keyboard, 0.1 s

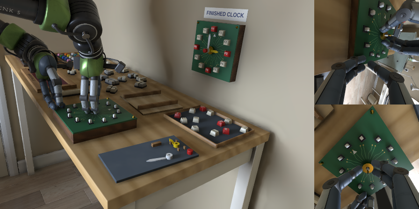R -156 260 620, 0 100 -1, 0 -1 -100, 20, tips 0 -18 143, 12 19 146, -12 19 146. L -254 258 627, 45 72 -53, 47 -69 -55, 4, tips 0 11 145, 12 -10 147, -12 -10 147. Base. Camera 1129, 2 37 93, 100 -6 0

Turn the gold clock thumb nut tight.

R> a1 s1 q12 x2 thumb 0 1 -1 L> z9
